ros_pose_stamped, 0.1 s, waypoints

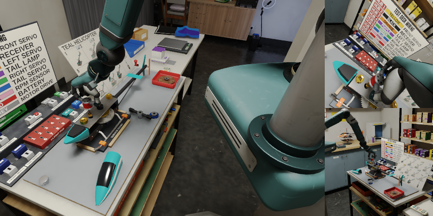R 376 497 183, 0 0 -100, 55 83 0, 15, tips 17 26 107, 18 66 108, 6 45 63. Base. Camera -188 359 604, 76 -17 -63, -18 -98 5
pose: {position: {x: 0.3764, y: 0.4972, z: 0.1832}, orientation: {x: 0.289, y: 0.957, z: 0.000, w: 0.002}}
gripper: {position: 0.0149}
thumb: {thumb_x: 0.0174, thumb_y: 0.0255, thumb_z: 0.1068}
index: {index_x: 0.0180, index_y: 0.0663, index_z: 0.1082}
middle: {middle_x: 0.0061, middle_y: 0.0446, middle_z: 0.0628}
base: {forward: 0.0000, left: 0.0000, turn_left: 0.000}

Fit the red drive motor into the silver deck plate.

pose: {position: {x: 0.3768, y: 0.4964, z: 0.1756}, orientation: {x: 0.291, y: 0.957, z: 0.000, w: 0.002}}
gripper: {position: 0.0003}
thumb: {thumb_x: 0.0179, thumb_y: 0.0327, thumb_z: 0.1033}
index: {index_x: 0.0189, index_y: 0.0569, index_z: 0.1038}
base: {forward: -0.0001, left: 0.0000, turn_left: 0.000}
